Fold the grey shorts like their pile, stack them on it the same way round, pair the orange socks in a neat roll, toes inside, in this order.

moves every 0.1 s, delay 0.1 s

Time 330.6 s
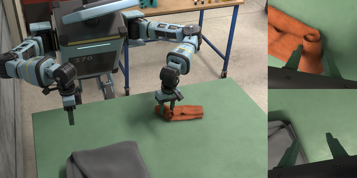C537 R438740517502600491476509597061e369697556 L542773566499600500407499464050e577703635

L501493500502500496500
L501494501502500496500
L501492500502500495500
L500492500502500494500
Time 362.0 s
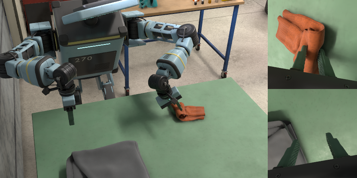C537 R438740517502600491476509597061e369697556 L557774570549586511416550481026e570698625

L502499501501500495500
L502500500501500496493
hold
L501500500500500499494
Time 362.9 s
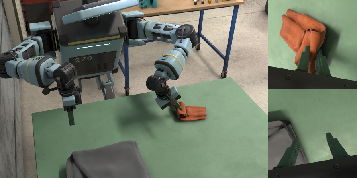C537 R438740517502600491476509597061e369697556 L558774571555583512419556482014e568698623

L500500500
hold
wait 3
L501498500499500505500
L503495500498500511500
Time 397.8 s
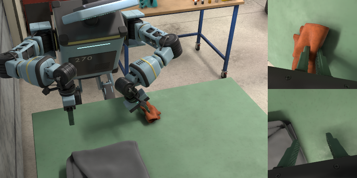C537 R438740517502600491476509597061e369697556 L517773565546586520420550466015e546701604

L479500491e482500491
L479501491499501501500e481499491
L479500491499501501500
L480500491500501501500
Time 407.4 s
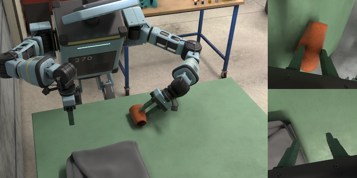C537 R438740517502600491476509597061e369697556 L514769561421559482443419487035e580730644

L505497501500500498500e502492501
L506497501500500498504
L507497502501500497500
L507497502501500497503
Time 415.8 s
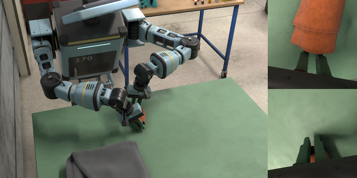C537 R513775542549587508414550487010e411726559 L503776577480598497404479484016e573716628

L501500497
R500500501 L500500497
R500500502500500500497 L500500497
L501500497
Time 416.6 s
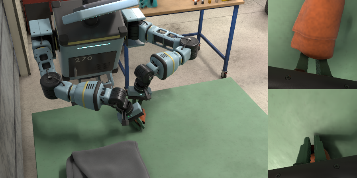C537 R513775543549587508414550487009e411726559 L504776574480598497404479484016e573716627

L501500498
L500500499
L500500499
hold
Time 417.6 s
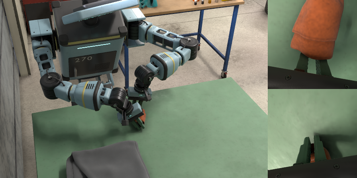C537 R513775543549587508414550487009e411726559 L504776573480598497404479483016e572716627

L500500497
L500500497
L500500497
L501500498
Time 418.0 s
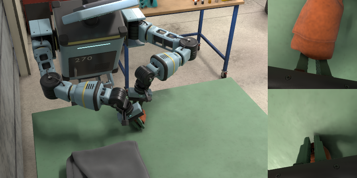C537 R513775543549587508414550487009e411726559 L504776571480598497404479484016e572716626

L501500498
L501500498
L500500498
hold
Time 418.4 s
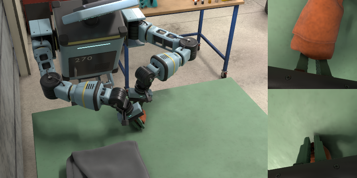C537 R513775543549587508414550487009e411726559 L504776571480598497404479483016e571716626

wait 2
L500500501
R500500499 L500500502
R500500498 L500500503
R500500498 L499500504
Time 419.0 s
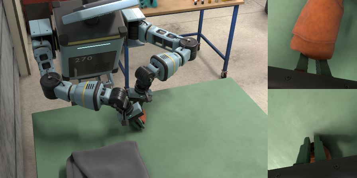C537 R513775543549587508414550487009e411726559 L504776571480598497404479484016e571716626

R500500497 L499500504
R501500497 L499500504
R501500497 L499500505
R500500496 L499500506
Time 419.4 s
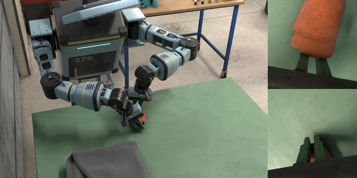C537 R513775542549587508414550487009e412726560 L504776573480598496404479483016e572716626

R500500495 L499500506
R501500494 L499500507500499501500e503496504
R501500494 L499500508e503496504
R501499494 L498500507
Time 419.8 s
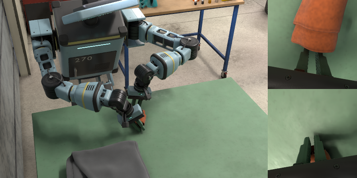C537 R513775539549587508414550487009e413726560 L503776575479598496404479483016e573716628

R501499494 L498500507
R501499494 L499499507
R500499495 L500499507500500501500
R499499496500500500504 L500499505
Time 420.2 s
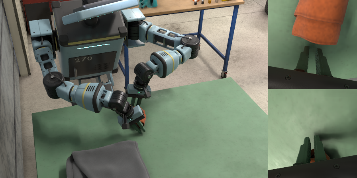C537 R514775537549587508414550487009e414726560 L503776579479598496404478483016e574716629

R498498496 L501498504500501501500
R497496496 L502496504500501502503
R496492496 L503492505500500503500
R495489496 L505489505499500504500
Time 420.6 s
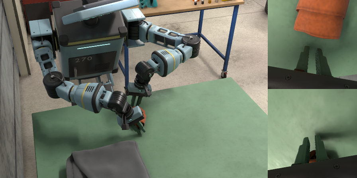C537 R513774535549587508414550487013e414726560 L503775581477597496404476484018e576716632

R493487496 L506487505499500504500
R492487496500500501503 L507487505500500504503
R492487496e495489497 L508487504500500504500
R492487497500500501505 L509487504499500504504
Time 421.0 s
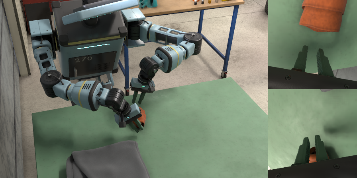C537 R510768533549587508414549487015e412723559 L506770583471596495406471483022e579714637

R491488497 L509487504499500503500
R490489498500500501505 L510488503500500503503
R489487497500500502500 L511488503500500503500
R489487498500500502505 L513488503500499503504
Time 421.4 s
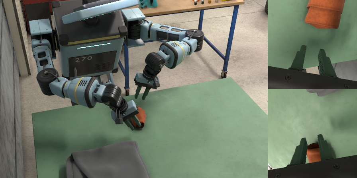C537 R506763532548588507413548487025e409719558 L510764584466594494408466484029e582713644

R488488498500500502500 L514488503499499504500
R486488498499500502505 L515488503499499504503
R486487498499499503500 L516488503500499503500
R485487498500500503505 L516488503500499503504
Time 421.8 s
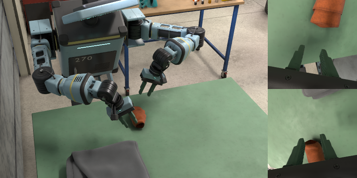C537 R501757531545589507412545486035e405716556 L516759586461592492410460483036e584712651

R484487499500500503500 L517487503499499503500
R484488499500500503500 L517488502499499502500
R490493500 L511493501500499501500
R497498500
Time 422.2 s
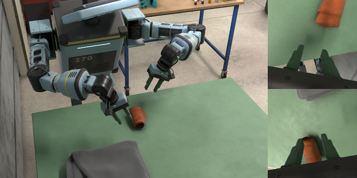C537 R494752530541591506410541486040e400713555 L524753587458590491412457482040e586711658

hold
L500500500
R499499500 L499500498500500500503
R491497498500500502500e495494499 L496500483500501500500
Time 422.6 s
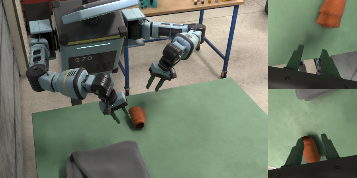C537 R493751530540591506410541486040e400712555 L525753587457590491412456481040e586711659

R483495495499500503503e489491498 L493501467500502500500e491497467
R479494494499500503500 L491502462
R479493495500500503500 L491503464500501499504
R480493496500500504500 L492504467500502499500
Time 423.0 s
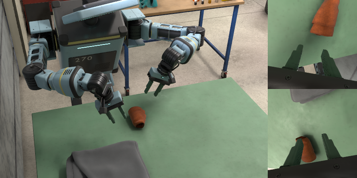C537 R487749528537593506408538486043e395710554 L522753575457590492412456483043e583711647

R480493496499499504500 L492504470500502499500
R480494496499499503500 L493504475500501499500
R479494496500500503504 L493504479500501499505
R480494497500500503500 L494505485500500498500
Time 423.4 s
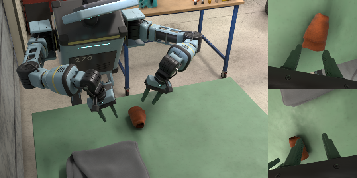C537 R478746526532595505407533485043e390708554 L519755562458591494411458485047e577711634

R481495496500500504500 L494505490
R481495496500500504500e489491501 L494506494499500498500
R481495497500500503503e487491501 L495507497500500498503
R481495497499500503500e489497500 L496507499500500498500
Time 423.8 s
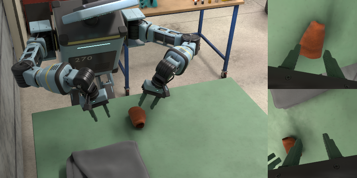C537 R469744525527596505405528485047e385705554 L516757557460592494410460486052e574712629

R481497497499500503500e488498500 L496509500500500497500e498499497
R481496497500500503500 L496509500500500497500
R480495497500500503500 L497508500501500497500
R479496498500500503500 L498510500501500497500
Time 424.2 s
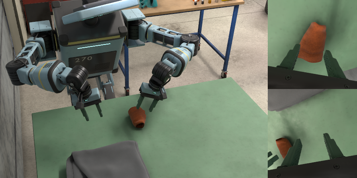C537 R461742523523597504404524485050e379704554 L514761557464593494408463485055e572712627

R478496498500500503503 L499509500500500498503
R477496499500500503500 L499509500500500498500
R477496499499500503503 L500509500500500498500
R477497499499500503500 L500509500
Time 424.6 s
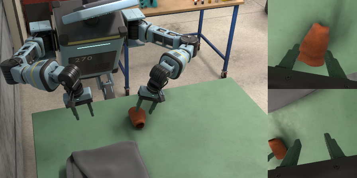C537 R451740522519598503403519485053e373703555 L514765557467594495407467485058e572713626

R478497499500500503500 L500509500500500499500
R479497499500500503500e487495503 L501508500501500498500
R480497499500500503500e486494504 L500507500501500498500
R482497499500500502500 L500507500500500497497
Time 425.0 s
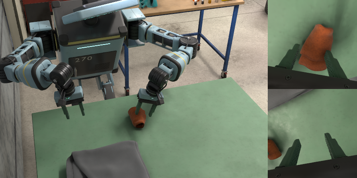C537 R440739522514599502402514485055e365701557 L514769557470595496406470485058e571714625

R483497499500500502503 L501507500500500496500
R486498500500500502500 L500506500501500495500
R488498500 L500505500501500495500
R492499500499500501500 L499504499500500496500
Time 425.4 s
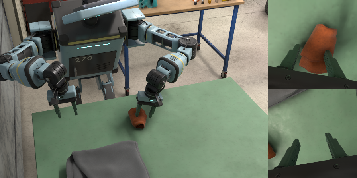C537 R434738522512599502402512485058e362701557 L514772557475597496404475485055e570714623

R495499500 L499503499500500497493
R498500500 L498502500500500499500
L497502500500500501493
L496502499500500503500
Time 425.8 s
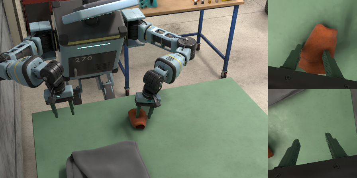C537 R431737522511599501402511485058e360701558 L513773557479598497403479485048e569714622

L496501499500500504493
L496500499499500505500
L496500499499500505493
L496501499499500506500
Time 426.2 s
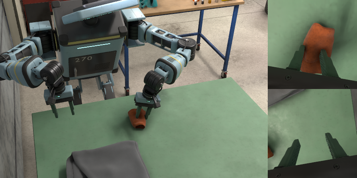C537 R431737522511599501402511485058e360701558 L511773557473596496405473485035e569715623

L497501499499500507493
L497501500499500508500
L497500500499500509494e505504507
L497501500499500507500
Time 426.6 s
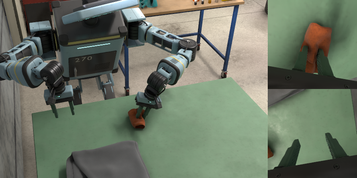C537 R431737522511599501402511485058e360701558 L510773556464593494408463485022e571718625

L498501499499500505493
L499501500499500503500
L500500500500500502496
L499500500
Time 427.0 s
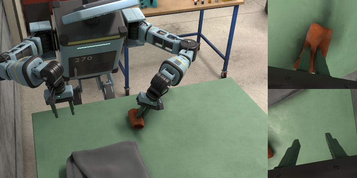C537 R431737522511599501402511485058e360701558 L509773556456590493412455486012e572719627

hold
hold
L500500500500500500496
L500500500500500500504
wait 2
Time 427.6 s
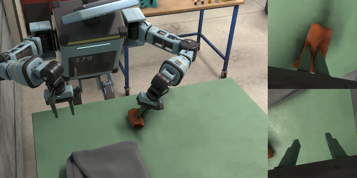C537 R431737522511599501402511485058e360701558 L509773556455589493412455486011e572720627

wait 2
L500496500
L500490500500500499500
L501487500500500498500
L502486500500500497500
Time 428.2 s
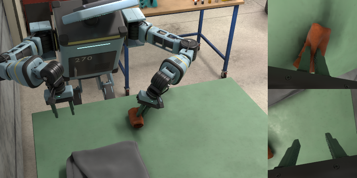C537 R431737522511599501402511485058e360701558 L509770556456590493412455486011e572719627

L502485500501500497500
L503484500501500497500
L506483501500500497500
L510482502500500497500
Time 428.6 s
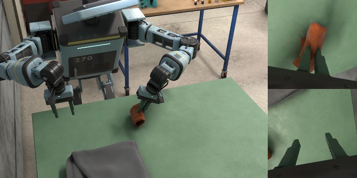C537 R431737522511599501402511485058e360701558 L510763556460591494410460486011e572715626

L514480504501501496500
L518479505501501495500
L521481505501501495500e505485508
L523484505501501495500
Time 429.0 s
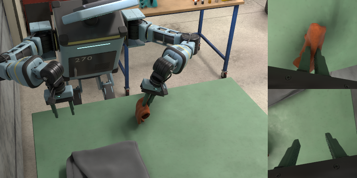C537 R431737522511599501402511485058e360701558 L517754558466594495407465487011e573710628

L525486505501500494500
L527487505501500494500
L529489507501501493500
L532489507501501493500
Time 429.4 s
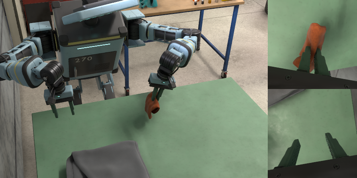C537 R431737522511599501402511485058e360701558 L528748560474596497404473487011e575705631

L535490507501500493500
L536491507501500492500e505492512
L536492507501500492500e505491512
L536494507501500492500e504494509
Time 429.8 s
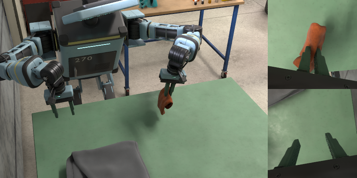C537 R431737522511599501402511485058e360701558 L544744564485599498402484487010e577703636

L536496507502500492500e504496510
L534497506501501492500e503495507
L532498505501501492500
L531500505501500491500
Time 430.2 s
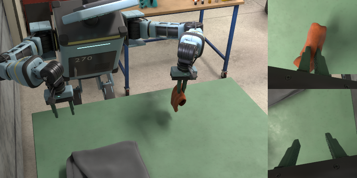C537 R431737522511599501402511485058e360701558 L559742566496600500401496488010e579700640

L531501504501500491500
L531499504501500492500
L530499504501500492500
L529500504501501491500
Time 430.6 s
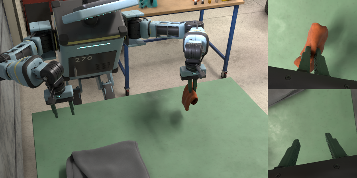C537 R431738522511599501402511485058e360701558 L573742569508600501401508488010e580700643

L529500503501501491500
L529500502501500491500
L529500502500500491500e501496504
L527500502500500492500
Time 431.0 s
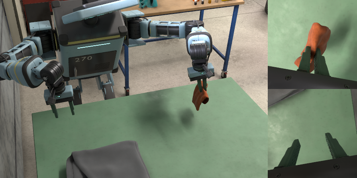C537 R431737522511599501402511485058e360701558 L586743570521598503403522489010e581700644

L516499502500500495500
hold
L500500500
hold
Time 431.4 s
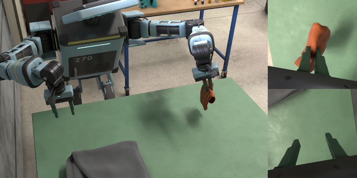C537 R431737522511599501402511485058e360701558 L592742571527596503404527490010e581699646

hold
hold
hold
hold
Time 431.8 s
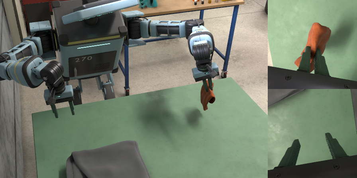C537 R431737522511599501402511485058e360701558 L592742571527596503404527490010e581699646

hold
hold
hold
hold
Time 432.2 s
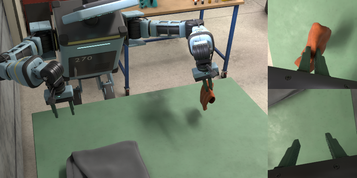C537 R431737522511599501402511485058e360701558 L592742571527596503404527490010e581699646

hold
hold
hold
hold
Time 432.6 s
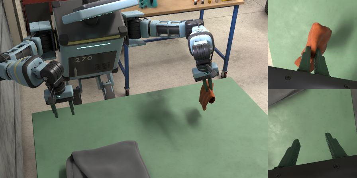C537 R431737522511599501402511485058e360701558 L592742571527596503404527490010e581699646

hold
hold
hold
hold
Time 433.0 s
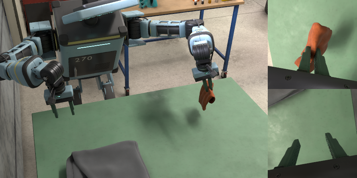C537 R431737522511599501402511485058e360701558 L592742571527596503404527490010e581699646

hold
L500502500501500494500
L501503500501500488500
L500504500501500486504
